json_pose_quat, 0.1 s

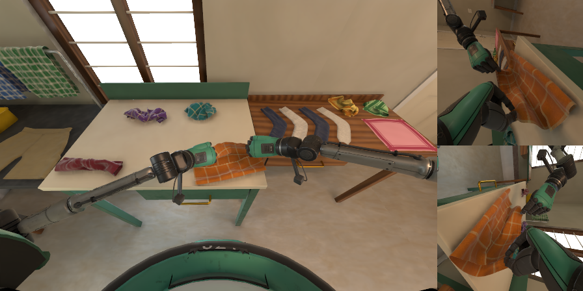R 467 -135 927, 72 10 -69, -14 99 -1, 0, tips 15 40 123, 17 54 124, 7 45 65, -10 42 58, -22 41 53. L 431 53 928, 71 10 -70, -15 99 -1, 0, tips 15 -38 123, 17 -53 124, 7 -45 62, -10 -43 56, -22 -42 51. Base. Head 0 48. Camera 96 0 1393, 64 0 -77, 0 -100 0
{"right": {"position": [0.467, -0.135, 0.927], "rotation": [0.392, -0.066, 0.917, 0.024], "gripper": 0.000, "thumb": [0.015, 0.040, 0.123], "index": [0.017, 0.054, 0.124], "middle": [0.007, 0.045, 0.065], "ring": [-0.010, 0.042, 0.058], "little": [-0.022, 0.041, 0.053]}, "left": {"position": [0.431, 0.053, 0.928], "rotation": [0.386, -0.073, 0.919, 0.026], "gripper": 0.000, "thumb": [0.015, -0.038, 0.123], "index": [0.017, -0.053, 0.124], "middle": [0.007, -0.045, 0.062], "ring": [-0.010, -0.043, 0.056], "little": [-0.022, -0.042, 0.051]}, "base": [0.000, 0.000, 0.000], "head": [0.001, 0.839]}

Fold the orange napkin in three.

{"right": {"position": [0.446, -0.137, 0.918], "rotation": [0.440, -0.068, 0.895, 0.031], "thumb": [0.015, 0.042, 0.122], "index": [0.017, 0.051, 0.124], "middle": [0.007, 0.045, 0.064], "ring": [-0.010, 0.042, 0.057], "little": [-0.021, 0.041, 0.053]}, "left": {"position": [0.410, 0.050, 0.919], "rotation": [0.434, -0.071, 0.898, 0.030], "thumb": [0.017, -0.049, 0.119], "index": [0.018, -0.043, 0.120], "middle": [0.007, -0.045, 0.063], "little": [-0.021, -0.041, 0.051]}}
